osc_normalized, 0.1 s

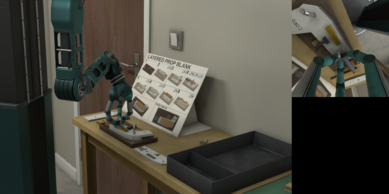R 156 248 60, -8 7 -99, -98 16 9, 17, tips 0 -10 152, 25 14 153, -11 6 155. Base. Camera 699 -1247 607, -27 92 -27, 96 28 1

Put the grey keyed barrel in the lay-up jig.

[0.001, -0.001, -0.005, 0.000, 0.000, 0.000, 0.96, 0.000, 0.000, 0.000, 0.000, 0.000, 0.000, 0.000, 0.000, 0.000, 0.000, 0.000, 0.000]
